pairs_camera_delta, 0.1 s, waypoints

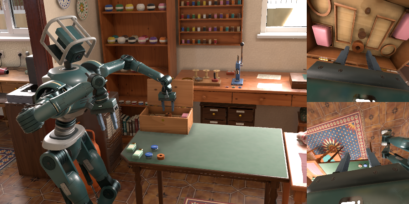R -190 107 1492, 22 93 30, -94 12 33, 49. L 99 48 2305, 8 89 45, -96 -5 28, 51. Base. Camera 1740, -5 -94 -35

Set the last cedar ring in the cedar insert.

R: position x=+0 y=+0 z=+0 rotation rx=+0.5 ry=-0.2 rz=+0.6 | L: position x=-6 y=-21 z=-32 rotation rx=-0.1 ry=-0.4 rz=-0.3 | base forward=+0 left=+1 turn_left=+0.0
